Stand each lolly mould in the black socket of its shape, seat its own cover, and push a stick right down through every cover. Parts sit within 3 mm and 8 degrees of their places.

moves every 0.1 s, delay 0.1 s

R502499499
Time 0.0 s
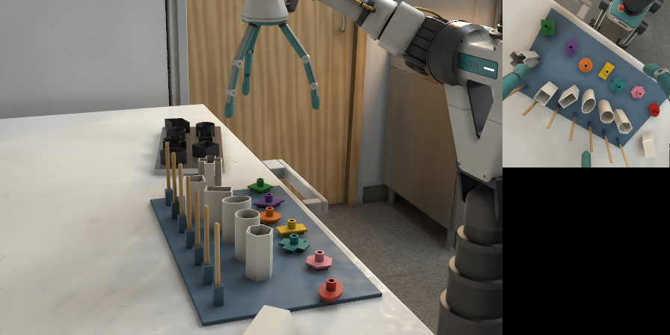C520 R506574549500600500536500407175t500404700i583548700m417548700e518515636

R502499499500495500500t500506500i495497500m505497500
R502499499500486500500t500512500i490494500m510494500
R501499500500473500500t500512500i490494500m510494500
R501499500500459500500t500511500i491495500m509495500
R501499499500450500500t500511500i490495500m510495500
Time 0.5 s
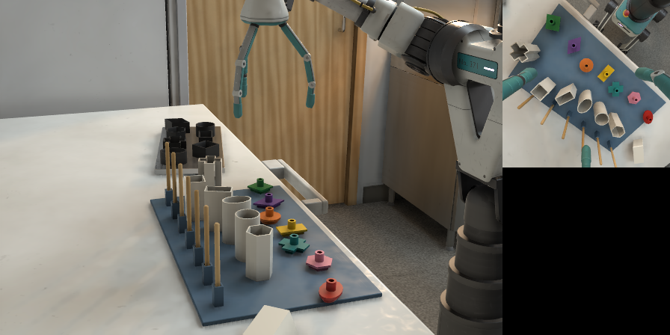C520 R507574549500600500556500417150t500419700i571541700m429541700e517517636

R501499499500445500500t500511500i491495500m509495500
R502499499500443501500t500511500i491495500m509495500
R502499499500442501500t500511500i491494500m509494500e495511500
R502499500500442501500t500511500i491494500m509494500
R502499500500442500500t500511500i490494500m510494500
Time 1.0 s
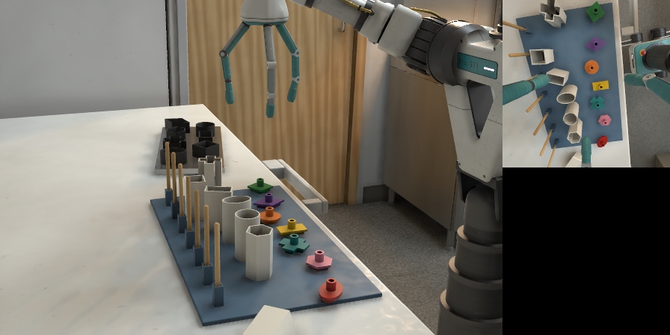C520 R506574549500600500598500479113t500438700i555532700m445532700e515521635

R501499499500442500500t500511500i490495500m510495500
R501499499500442500500t500511500i490495500m510495500
R502499499500447500500t500512500i490494500m510494500e497507499
R502499499500456500500t500512500i490494500m510494500
R502498499500469501500t500510500i490494500m510494500
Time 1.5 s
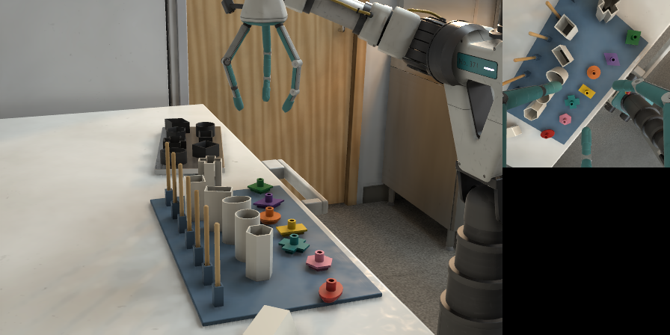C520 R507574549500600500586500551076t500458700i539522700m461523700e513525635

R501499499500482501500i496497500m504497500
Ri496498500m504497500
Rt500508498i490494498m510494498
R502499500t500501500i497499500m503499500
Rt500498500m499501500
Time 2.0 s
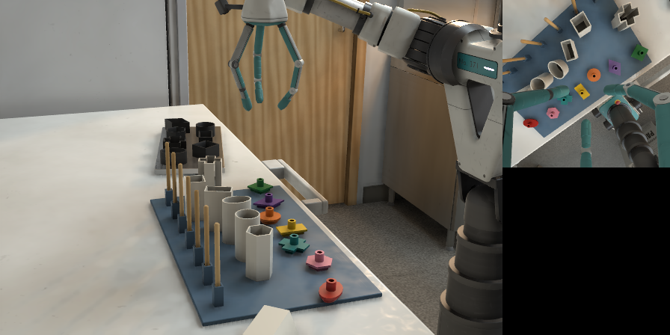C520 R506574549500600500577500564052t500468699i528516699m472516699e513525635

hold
R502496499
R502491499i501500500e498502499
R502483499e499497498
R503475500e500492498
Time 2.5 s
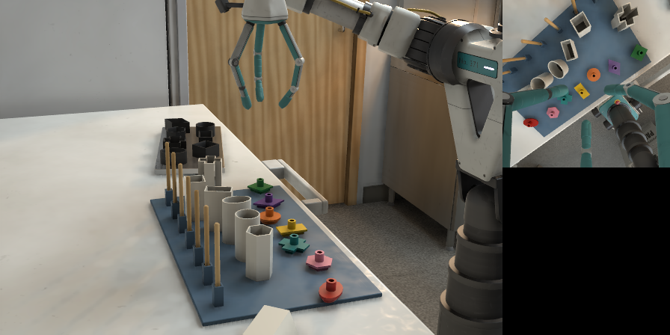C520 R506573549500600500577500564060t500464699i531518700m469518699e513525634

R503469500e501487497
R502468500e502484498
R502472499e502483499
R501474499e502482499
R501475499e502482500
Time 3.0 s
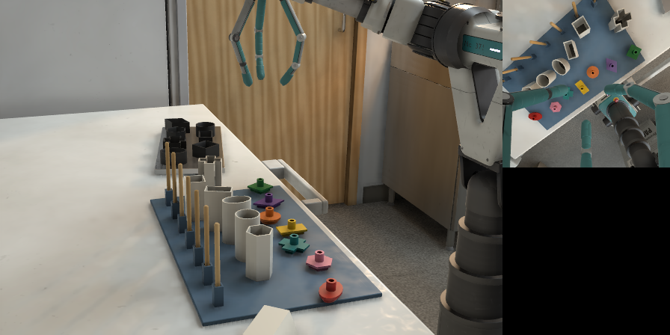C520 R507562550500600500577500564060t500464699i531518700m469518699e513520633

R501475499e501482500
R501473499e502480500
R502475499e501481500
R501473499e501479500
R501471499e501478500
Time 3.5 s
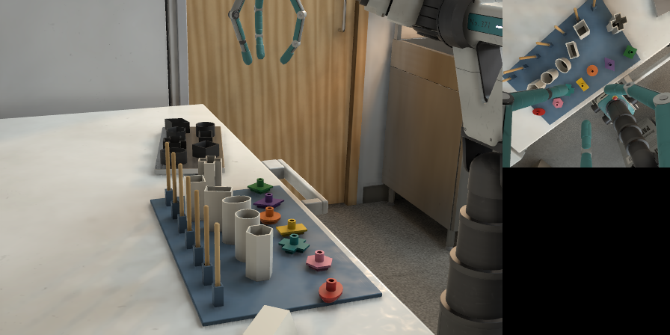C520 R507552549500600500577500564060t500464699i531518700m469518699e514512632

R501472499e501478500
R502473499e501479500
R502476499e500481500
R501476499e499482500
R501478499e499482501
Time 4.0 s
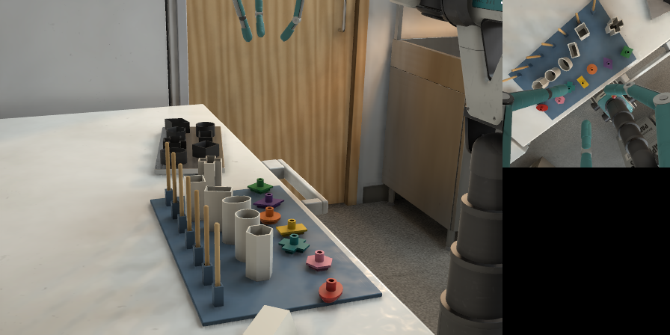C520 R507541549500600500577500564060t500464699i531518700m469518699e514502631

R501482499e498487501
Re498495500
hold
hold
hold
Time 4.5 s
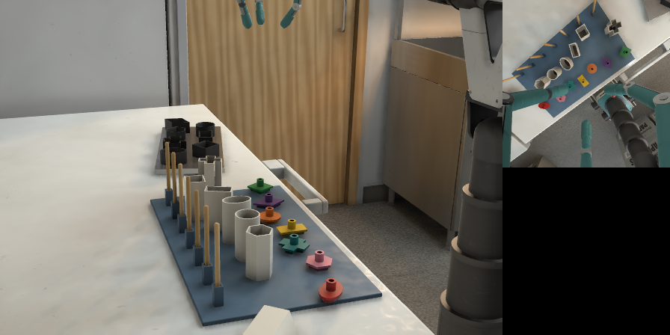C520 R506537549500600500577500564060t500464699i531518700m469518699e514498631

hold
B500501500
B503510500
B507524500
B511539500
B514550500
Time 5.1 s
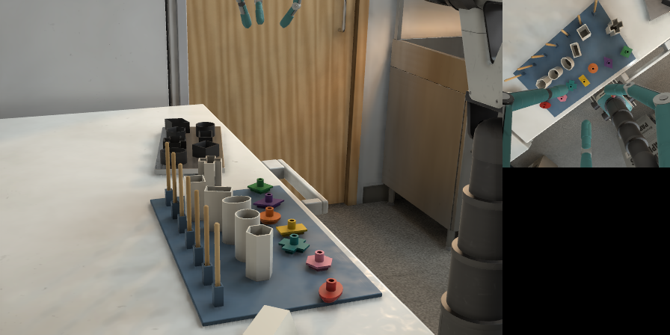C520 R506537548500600499577501564060t500464699i531518700m469518699e514498626

B515555500
R504498494501500500500 B515553500
B513545500
B510532500
B505516500
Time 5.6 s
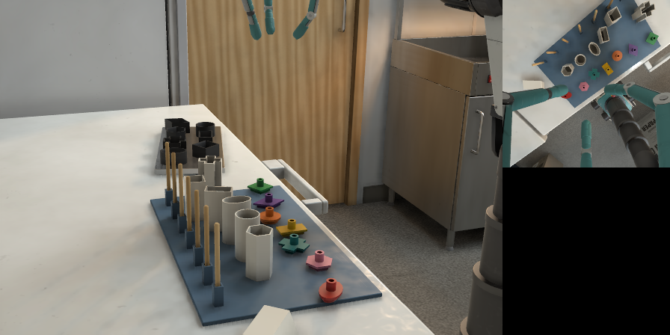C520 R510537514500600501577500564060t500464699i531518700m469518699e517498597

hold
hold
hold
hold
hold
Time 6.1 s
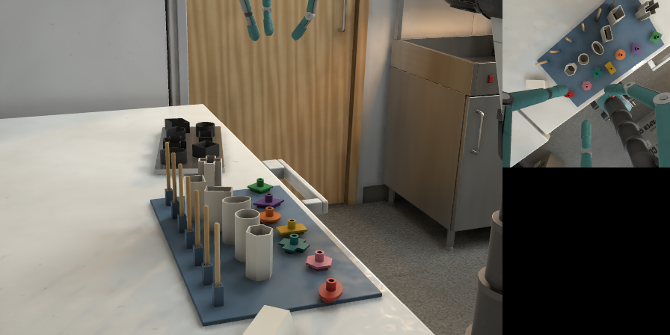C520 R509537515500600500577500564060t500464699i531518700m469518699e517499597

R504498493
hold
hold
hold
hold
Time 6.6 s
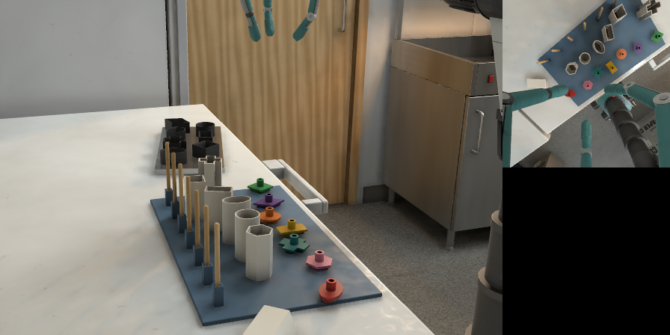C520 R510537512500600500577500564060t500464699i531518700m469518699e517498594

R502499500 B500500500
R501502494500499500500
R501509481500496499500
R499521464500492498500e497504474
R498534446500488497500e497505460
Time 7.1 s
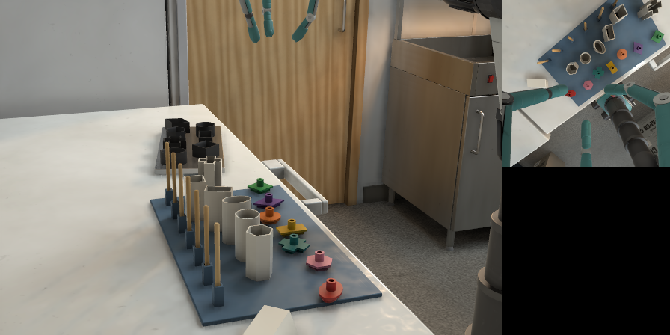C520 R510538510501600500576500565060t500464699i531518700m469518699e516499590

R498546431500484497500e498508448
R500557421499481498500e500512438
R502564416499479499500e504514433
R503568417499479501500e508517432
R504565423498480502500e511516435
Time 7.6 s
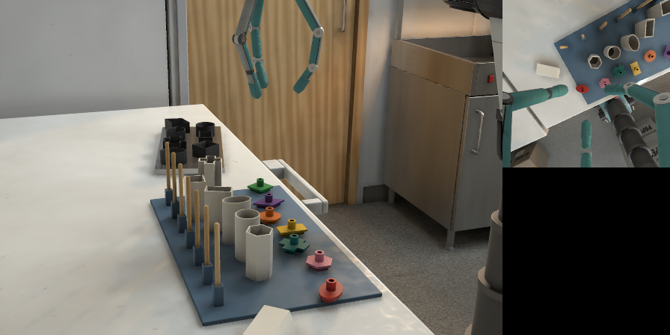C520 R509558483505600501559496581060t500464699i531518700m469518699e517503565

R505559434498482504500e512518443
R505548447498485504500e512515456
R505534463498488504500e509512469
R503520479e506505481
R502509490e503502491
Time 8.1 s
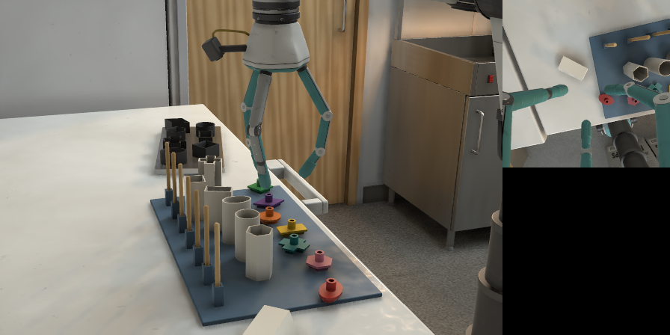C520 R510579460501600501540499592060t500464699i531518700m469518699e521508548

Re501501497
hold
hold
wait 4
R503498499
hold
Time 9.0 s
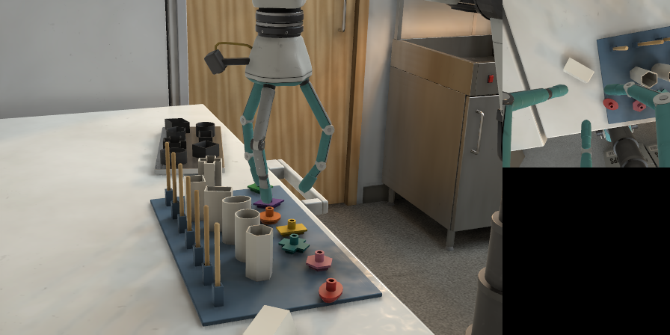C520 R510580459500600500538500592060t500464699i531518700m469518699e522508547

hold
R503499499
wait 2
R501500499i499500500
R500507496t500502500i496498499m503498500
R499518492t500509498i488493497m512493497
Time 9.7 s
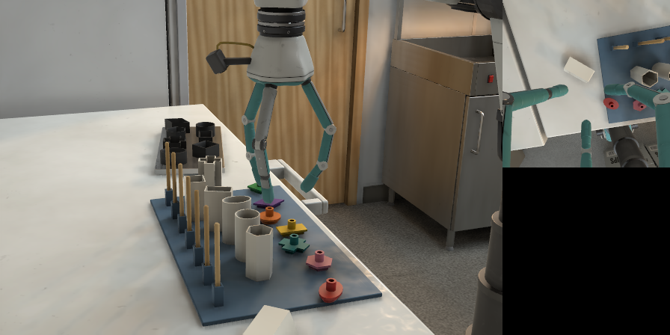C520 R510580458500600500538500592058t500464699i530517700m469518699e522508547

R497535486t500503499i496498499m504498499
R496548482t500498501i504502501m497502501
R495556480
R496556481
R497547485
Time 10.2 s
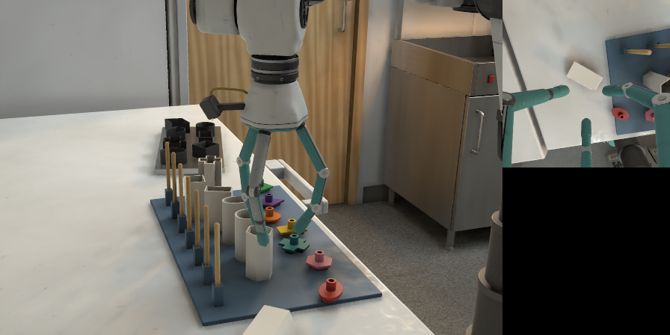C520 R508598452501600500538499592056t500465700i530517699m471517700e524518539

R498535490
R500521494
hold
hold
hold
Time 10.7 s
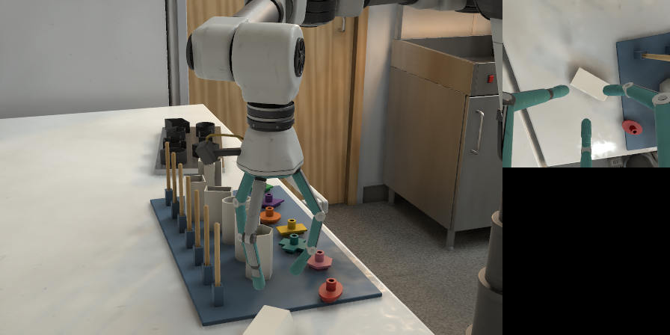C520 R507607449501600500538500592056t500465700i530517699m470517700e526523536

hold
R501499500
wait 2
R499506496500500499500
R495515492499500497500
R491530486497500492500
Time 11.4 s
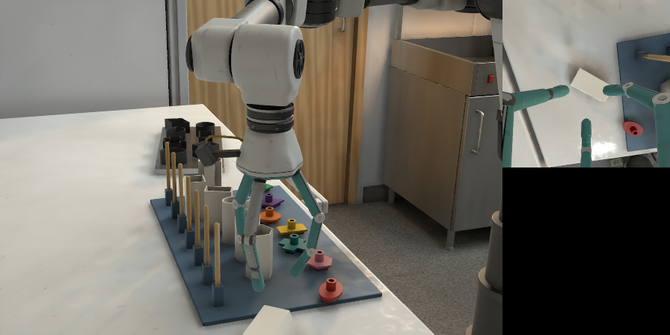C520 R507609448501600500538500592056t500465700i530517699m470517700e526525535

R487541483495499489500
R489547484495499488500
R491545487496499491500
R498538491497500495500
R502532495
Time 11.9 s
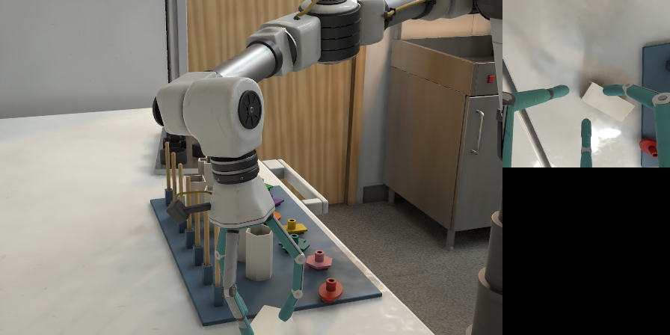C520 R503624443515599495537499593056t500465700i530517699m470517700e534537525

R504526498
R504522499
R504514500
hold
R503502500
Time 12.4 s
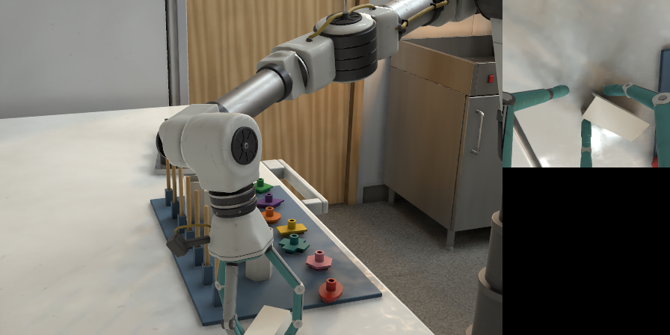C520 R504634442516599494537500593056t500465700i530517699m470517700e540544520

Rt500503500i498499500m503499500
Rt500509500i493496500m507496500
Rt500512500i490494500m510494500
Rt500502500i499500500m501499500
Rt500501499i497499499m503498499
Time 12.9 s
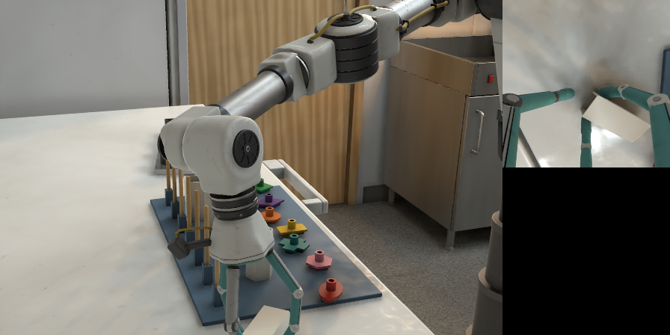C520 R504634441516599494537500593040t500476700i524513700m476513700e541544520

hold
Rt500504499i495497499m506497499
Rt500503500
hold
hold
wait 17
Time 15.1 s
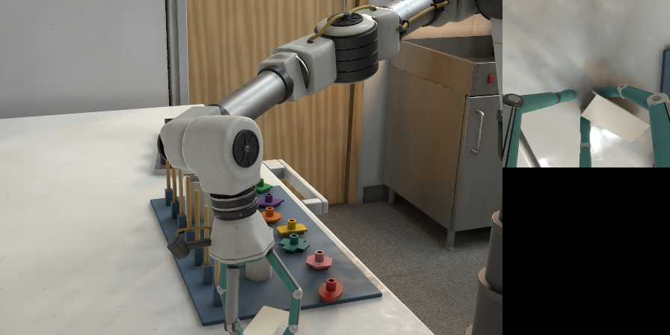C520 R504634441516599494537500593037t500478699i524512699m477511699e541544520

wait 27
R503498502
hold
hold
hold
hold
R502492501501500502500
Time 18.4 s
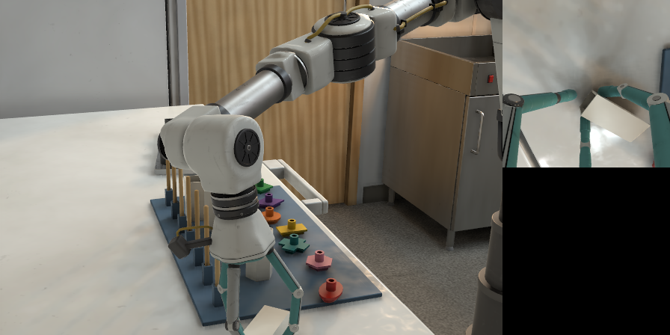C520 R504634442515599494537500593037t500478699i524512699m477511699e540544521

R503485502502500504500
R504479503503500506500
R506477504503500508500
R507476505503500508500
R508477507503500508500
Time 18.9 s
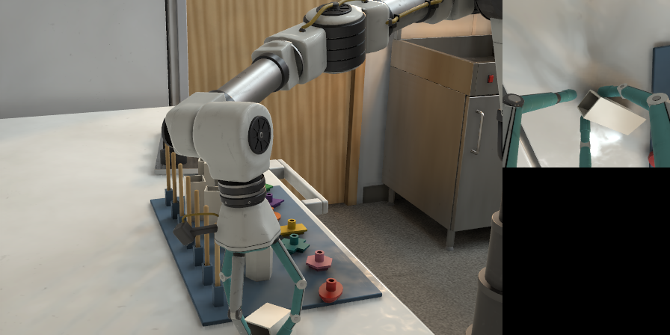C520 R504629442510599496538500593037t500478699i524512699m477511699e535540525

R507477509503500507500
R508478510503500506500
R508480513
R509482516
R509486518501500501500
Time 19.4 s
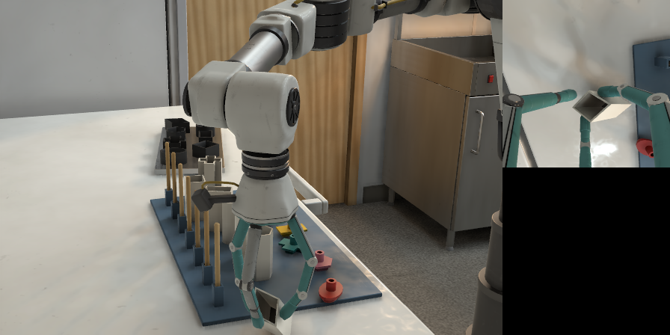C520 R506620447500600500538500593037t500478699i524512699m477511699e528530533

R508490518
R507494513
hold
hold
hold
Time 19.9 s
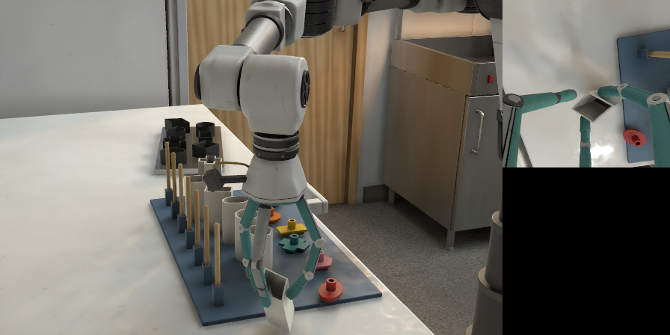C520 R508617452499600500537500593037t500478699i524512699m477511699e525528538

hold
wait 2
R501499499
hold
hold
R501499499
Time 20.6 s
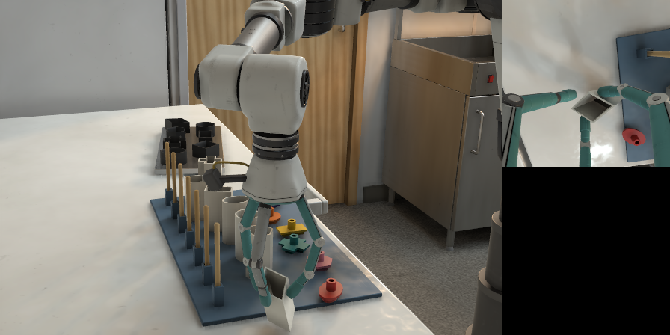C520 R508617452500600500537500593037t500478699i524512699m477511699e525528538

hold
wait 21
R501499500497500501500
R502498501494500503500
R502497503489500504500
R503496504485500506500
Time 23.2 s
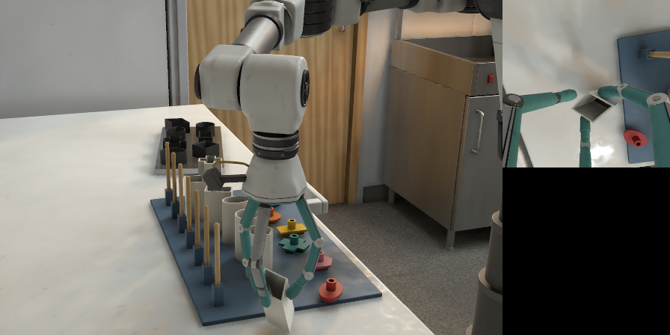C520 R508617452498600497537504593037t500478699i524512699m477511699e523527542

R503496505483500506500
R504497505482500507500
R504498505482500506500
R504499505482500506500
R504500505483500506500
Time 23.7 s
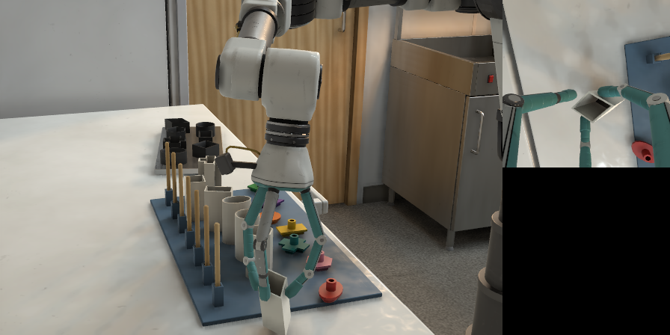C520 R508616452489596474536528589037t500478699i524512699m477511699e517527560

R504501504484500506500
R504502503487500505500
R504503502490499503500
R503505501
R502507500
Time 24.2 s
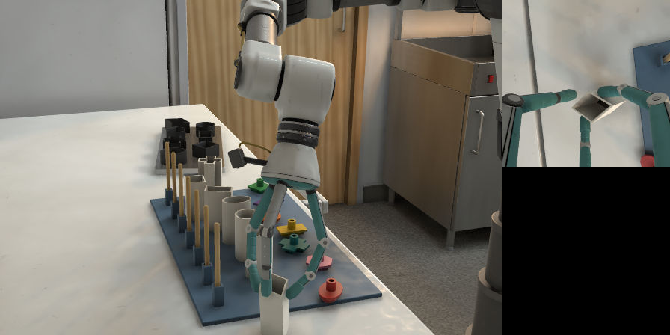C520 R508617453483589458534546582037t500478699i524512699m477511699e515528569

hold
hold
hold
hold
Rt500499500i496500499m503500499
Rt500495501i499502500m500502500
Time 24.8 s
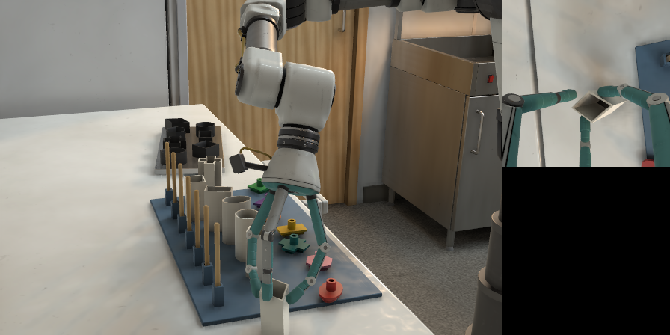C520 R509618453483588455533548581037t500478699i524512699m477511699e515530570

Rt500492500i502504500m496504500
Rt500492500i504504500m495505500
hold
hold
hold
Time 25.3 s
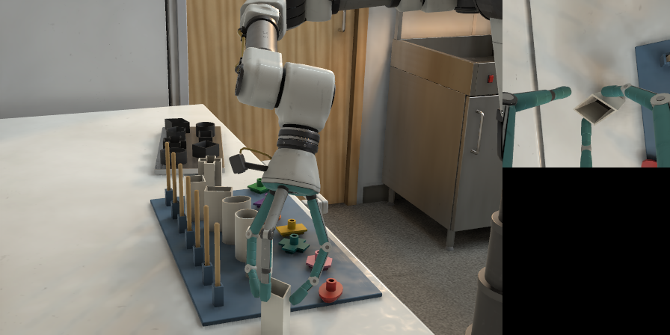C520 R509618453483588455533548581051t500468699i528516699m473516699e515530570

hold
R503490504
R505480509501500500500
R504476509506498499500
R503478505512495496500
R501485500518493494500
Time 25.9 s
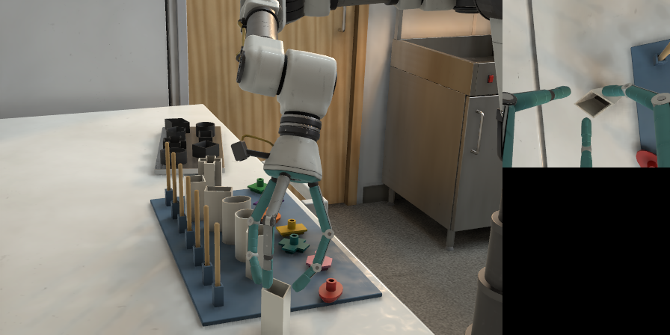C520 R509614455484589458532545583052t500468699i528516699m472516699e514527572

R500490495522491493500
R500493493523491493500
R500494492522491494500
R501495493519492495500
R500497495517492496500t500499500m499500500
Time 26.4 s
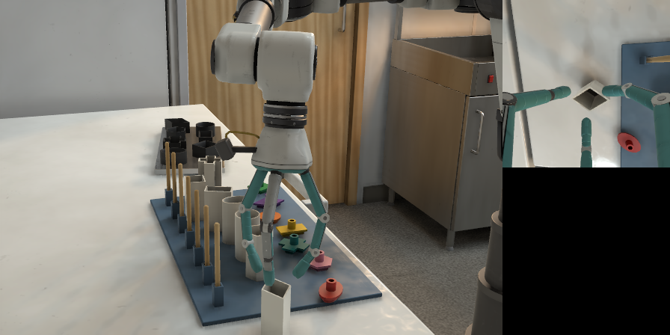C520 R509611455496599483525517595052t500468699i528516699m472516699e517524557

R500498496514494497500
R501499497511495498500
hold
R501500499
hold
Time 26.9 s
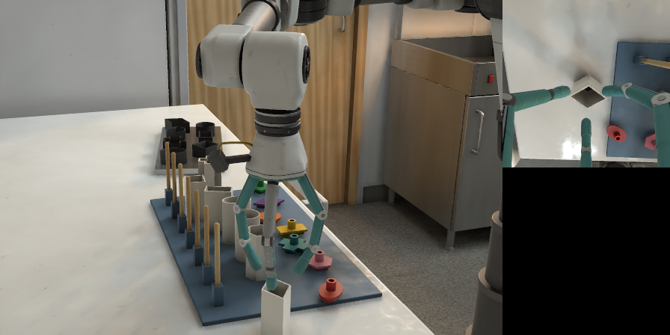C520 R510611455501600499518501598053t500467699i528516699m471516699e522524543

hold
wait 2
R503502500501503501500
R504506501501505501500
R504513502501506501500
R504519501500505501500
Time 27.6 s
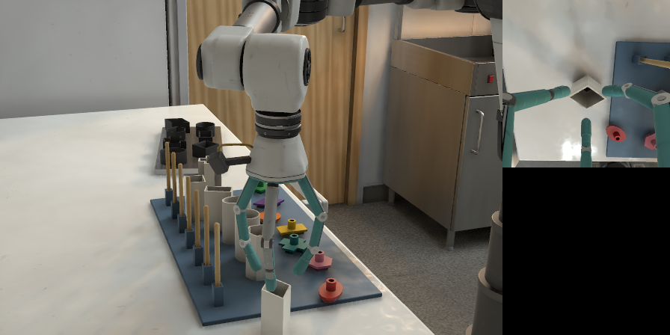C520 R510612455500600500520500598053t500467699i528516699m471516699e523524542

R503521501
R502520500500502500500
R502513500
hold
R501502500
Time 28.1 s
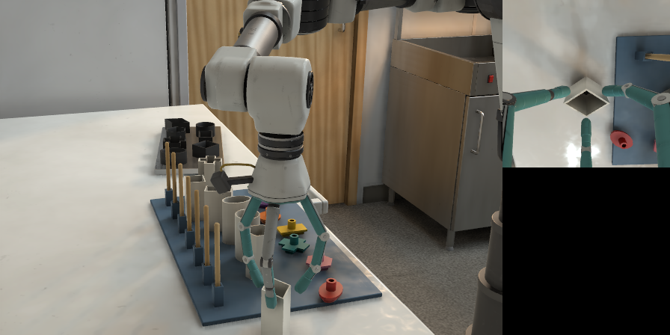C520 R510619456500600500525500597053t500467699i528516699m471516699e523528542

Rt500502500i498499500m502499500
Rt500504500i496498500m504498500
Rt500504500m504498500
Rt500504500i496498500m504498500
Rt500504500i496498500m504498500
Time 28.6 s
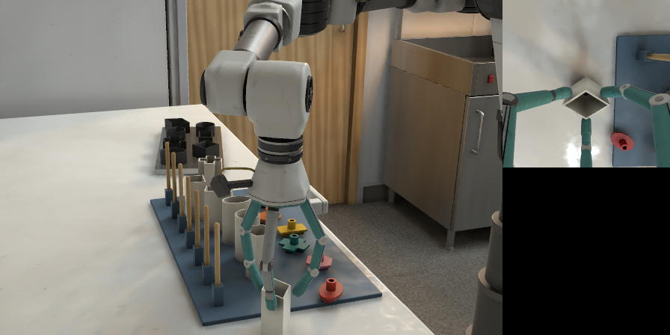C520 R510620456500600500525500597046t500471699i525515699m475515699e523528542

Rt500504500i496498500m504498500
Rt500500501i499499500m501499500
Rt500504499i494496498m506496498
R502498499t500506498i491495497m509495497
R502490499i492496498
R501480500t500507498i491496498m510495497
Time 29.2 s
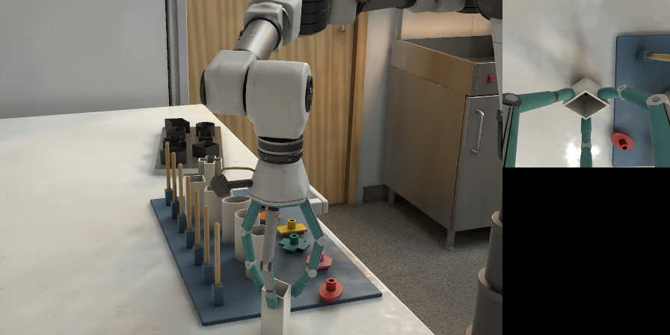C520 R510619456500600500525500597039t500474699i522512699m477513699e523528542

R500464503m509494498
R499452509500499500500
R497446518500498500500t500506499
R495447528500497500500e489468531
R492456543500496500500
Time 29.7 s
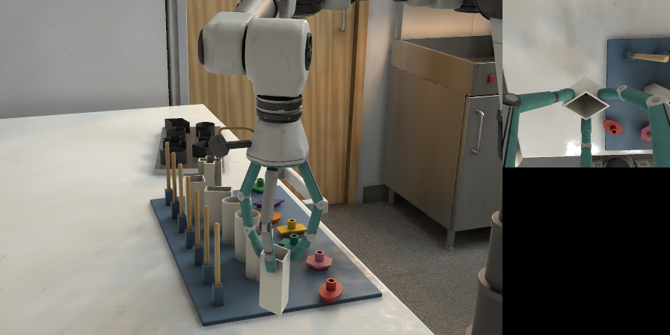C520 R509603460499600500523500597039t500475699i521513699m477513699e520518548

R489466555500494500500
R487478565501493499500
R485487570501492499500
R485492572501491499500
R485495572501491500500
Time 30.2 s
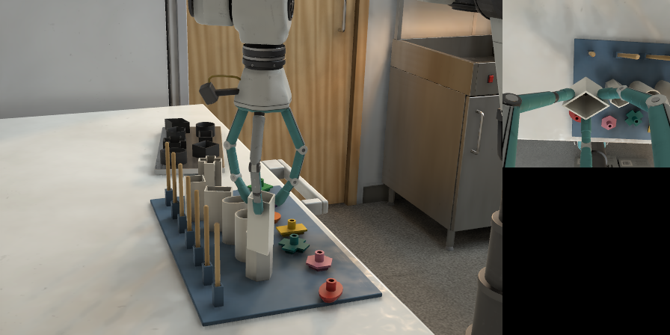C520 R503594485499600500514500599038t500475699i521513699m477513699e515512573

R485497573501491500500
R485497573501491500500
R485498573501491499500e507498570
R485497573500491499500
R485497573500491500500
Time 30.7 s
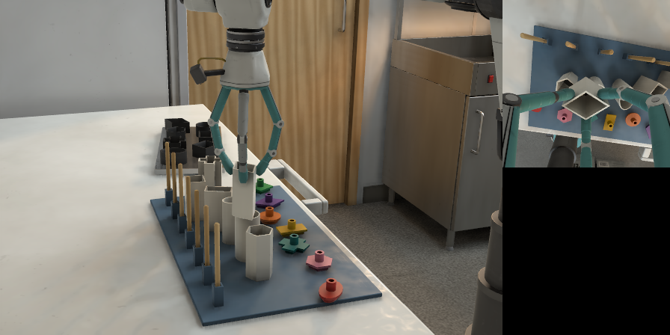C520 R497593514499600500502500600038t500475699i521513699m477513699e516511600

R485497573501491500500
R485497573501491500500
R485497573501491500500
R484497573501491500500
R485497573501491500500e528504555
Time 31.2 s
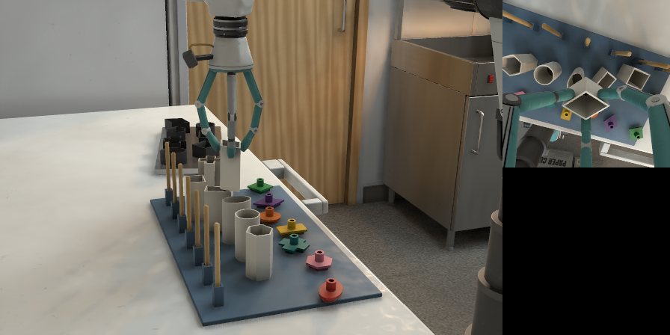C520 R491593540499600500491500600038t500475699i521513699m477513699e522512621

R484497573501491500500e530502552
R485497573501491500500
R485497573500491500500
R485498574500491499500i492497498m511495497
R485497574501491499500
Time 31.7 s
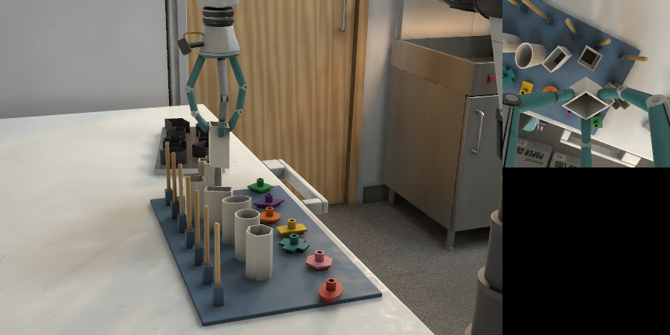C520 R484592569499600500478500598038t500475699i521513699m477513699e533513641

R484497573501491500500
R484497572501491500500
R485497573501491500500
R485497574501491500500
R485497574501491500500
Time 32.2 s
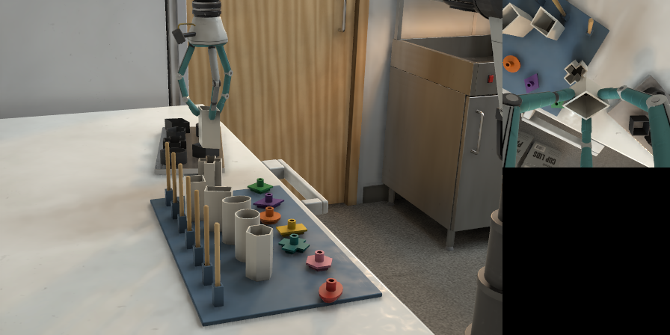C520 R477591601500600500465500594038t500475699i521513699m477514699e547517656

R485497573500491500500
R485496573500491500500
R485496573500491501500e515501511
R485497573501491501500e511500507
R485497573501491501500m510493497e507500505
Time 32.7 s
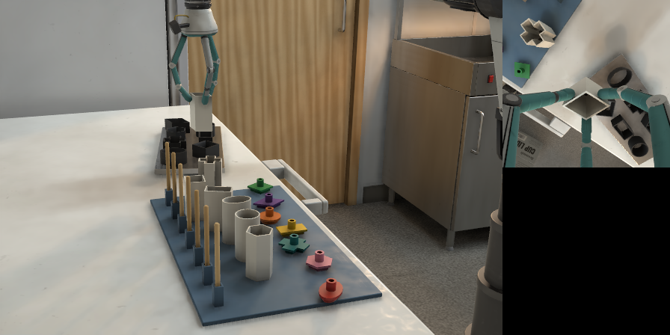C520 R470591630500600499454501589038t500475699i521513699m477514699e554518662

R485497573501492501500e502500501
R485497573501493500500
R485498573501494500500
R485501570501495500500
R487505565501496501500
